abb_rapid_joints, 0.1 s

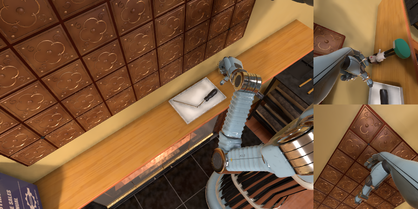R joints 94 50 -35 143 -137 92 -11, 379 70 553, 21 98 1, 98 -21 -4, 108, tips 16 23 126, 25 155 127, 7 155 127, -11 156 122, -28 156 103. L joints 16 16 -28 135 11 -89 -14, 427 20 78, 29 30 -91, -67 74 3, 58, tips 16 -52 128, 25 -126 127, 7 -127 128, -9 -63 71, -21 -61 63. Torso joints 702. Camera 59 550 902, 44 -22 -87, -56 -83 -7
T_ROB_R: MoveAbsJ [94.0,50.1,-35.0,142.7,-137.1,92.0,-11.2], vmax, fine, tool0;
T_ROB_R: g_MoveTo 108.0;
T_ROB_R: Set_thumb [16.1,22.8,126.3];
T_ROB_R: Set_index [24.9,155.3,127.3];
T_ROB_R: Set_middle [6.5,155.1,127.3];
T_ROB_R: Set_ring [-11.4,155.8,122.5];
T_ROB_R: Set_little [-28.0,155.9,103.0];
T_ROB_L: MoveAbsJ [16.1,15.6,-27.8,134.8,11.4,-89.2,-14.2], vmax, fine, tool0;
T_ROB_L: g_MoveTo 57.7;
T_ROB_L: Set_thumb [16.0,-52.0,127.8];
T_ROB_L: Set_index [25.4,-125.9,127.2];
T_ROB_L: Set_middle [7.3,-126.6,127.6];
T_ROB_L: Set_ring [-9.4,-63.4,71.4];
T_ROB_L: Set_little [-20.6,-60.8,62.9];
Set_torso [701.6];

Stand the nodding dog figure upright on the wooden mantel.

T_ROB_R: MoveAbsJ [94.1,50.1,-34.9,142.5,-137.0,91.9,-11.3], vmax, fine, tool0;
T_ROB_L: MoveAbsJ [19.7,17.6,-25.2,133.4,24.0,-89.5,-15.4], vmax, fine, tool0;
T_ROB_L: g_MoveTo 58.4;
T_ROB_L: Set_thumb [16.1,-51.4,127.9];
T_ROB_L: Set_index [25.3,-126.4,127.9];
T_ROB_L: Set_middle [7.3,-126.8,127.6];
T_ROB_L: Set_ring [-9.5,-63.4,71.2];
T_ROB_L: Set_little [-19.9,-61.0,63.1];
Set_torso [700.6];
